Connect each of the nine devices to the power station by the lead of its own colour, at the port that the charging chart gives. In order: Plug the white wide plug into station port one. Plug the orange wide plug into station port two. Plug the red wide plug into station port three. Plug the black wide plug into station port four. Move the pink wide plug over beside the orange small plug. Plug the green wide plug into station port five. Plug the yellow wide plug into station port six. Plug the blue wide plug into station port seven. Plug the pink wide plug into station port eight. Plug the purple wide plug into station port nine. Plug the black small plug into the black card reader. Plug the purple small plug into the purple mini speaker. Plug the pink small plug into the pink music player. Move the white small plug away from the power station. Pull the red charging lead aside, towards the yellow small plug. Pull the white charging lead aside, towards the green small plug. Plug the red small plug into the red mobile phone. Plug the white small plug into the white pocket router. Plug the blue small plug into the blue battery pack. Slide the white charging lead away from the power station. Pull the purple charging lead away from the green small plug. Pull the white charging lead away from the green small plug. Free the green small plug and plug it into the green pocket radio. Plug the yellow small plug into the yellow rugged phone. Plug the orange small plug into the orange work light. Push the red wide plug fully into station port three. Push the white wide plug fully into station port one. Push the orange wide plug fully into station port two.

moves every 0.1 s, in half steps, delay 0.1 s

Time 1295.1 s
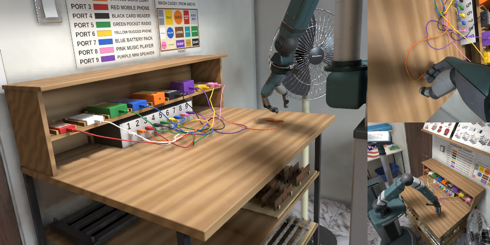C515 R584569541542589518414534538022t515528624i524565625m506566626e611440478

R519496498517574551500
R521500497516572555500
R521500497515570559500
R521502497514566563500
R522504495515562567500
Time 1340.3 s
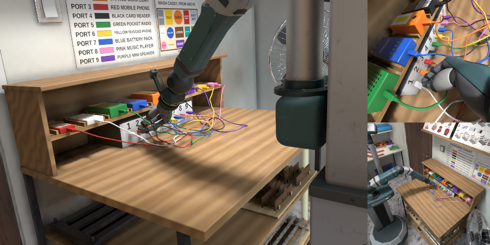C515 R459567502414551505536553577000t516546623i524553626m506549624e541469426

R507486496t500507497i498494497m500497498
R505494497t500500499i500498499m499501500
hold
hold
hold
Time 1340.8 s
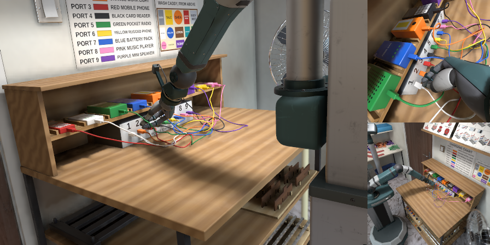C515 R461565502414552505536553577000t516545623i525553626m505550624e542467426

R504498501485516505500t500500499
R506498501471530510500t500497500i500501500m500504501
R507498504465538510500t500491501i500506500m500509501
R507498504465540508500t500487502i501509501m500512502
R507498504465542508500t500489501i500508500
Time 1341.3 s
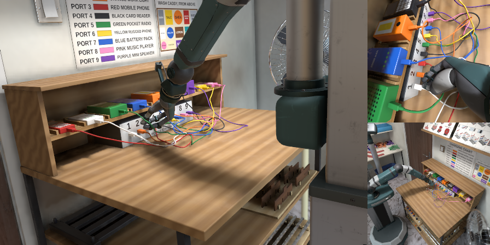C515 R462564503414548515548571552005t516538624i525558626m505558625e542467426

R507496504466542506500t499494500m501505500
R508496502468542505500i499501500
R508496502469542503500t499500500i499500500m501500499
R505496503470544503500i499499500
R505496503471544501500m500499500
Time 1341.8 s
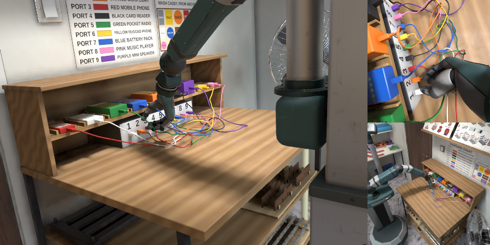C515 R464563504421551533556583508015t515532624i524562626m506562625e541469426

R505496503473544500500
R505496503475542500500t500504500i500495500m500495500
R503498503484528498500
Rm500496500
Rm500499500
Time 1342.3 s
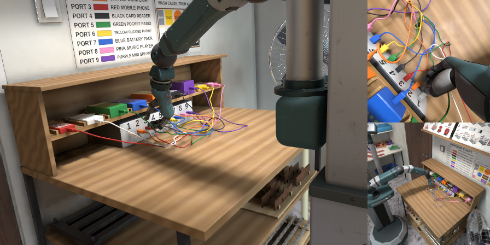C515 R466563505432558545554581478007t515535624i524557626m506558625e540473426

R500500498t500505499i499496499m500497499
Rt500501500i500498500m500499500
Rt500505499i500497499m500497499
Rt500499500i501502500m500501500
Rt500499501
hold
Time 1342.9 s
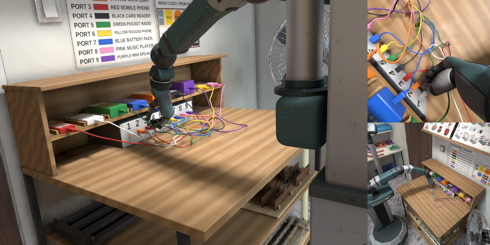C515 R466563505432558545554581478002t515538624i524555625m506556625e540474426

hold
R497504503
R494510507
R490520508
R487522511
R485524511
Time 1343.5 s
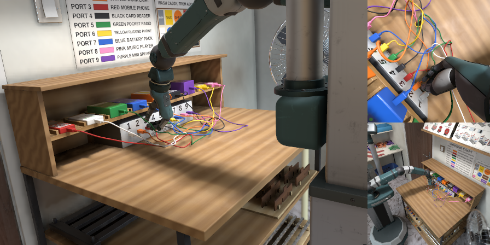C515 R464566507432558545554581478004t515537625i524556625m506556625e539480427

R488522509
R490516506
R495510505
R492504506m500500501
R492504506
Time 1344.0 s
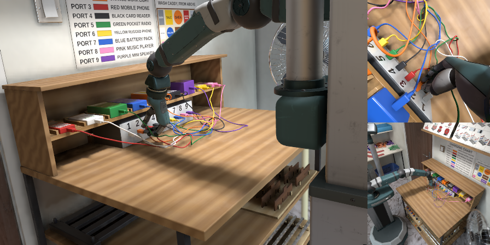C515 R461570509432558545554581478004t515537625i524556625m506557625e538488428

R490502506
R490500506
Rm500498499
Rm500497499
hold
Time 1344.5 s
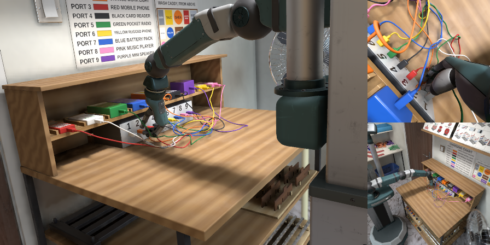C515 R460571510432558545555581477005t515537625i524557625m507558626e537492428

Ri499499500
Rm500496498
R493498504
R490496506501498502500
R488496506m499495499
R486496505i500498500m499495498
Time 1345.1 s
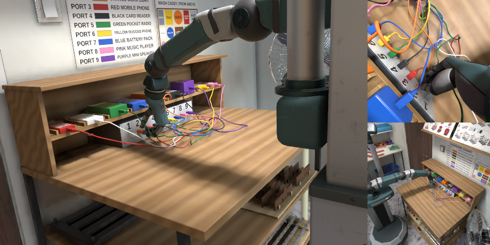C515 R460570510432558544555581478006t515537625i524557626m507558626e537493429

R488498507501500502500m499494498
R490500508i500497499
Ri500496499m500493498
hold
R488498506
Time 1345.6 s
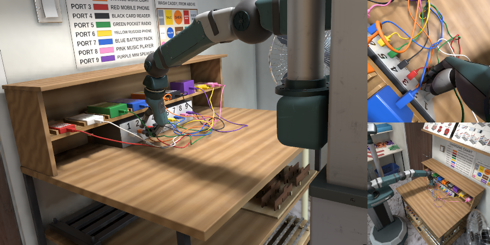C515 R460571510432559544555580477005t515537625i524557626m506557626e537494429

Ri499497499m500494498
hold
hold
R488496507
R488494507
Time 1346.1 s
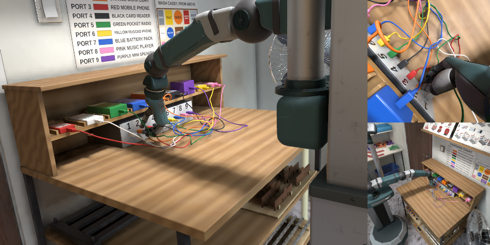C515 R460570510432559544555580477005t515537625i524557626m506557626e537494428

R488494507i499496498m500494497
R488494507
hold
Rm500494498
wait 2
R493496504
